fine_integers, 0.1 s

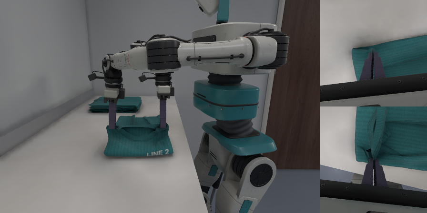R 294 -23 103, 2 10 -99, -18 -98 -10, 4. L 500 -61 104, 8 -8 -99, -18 -98 7, 4. Base. Camera 496 758 399, -23 -94 -26, -97 23 1
29362,-2334,10325,-30269,2758,-121,430,49999,-6118,10368,30512,-2775,1271,374,0,0,0

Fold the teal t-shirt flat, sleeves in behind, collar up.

29406,-1316,10325,-30311,2229,-94,313,50103,-4398,10368,30569,-2243,1292,79,0,2,-318
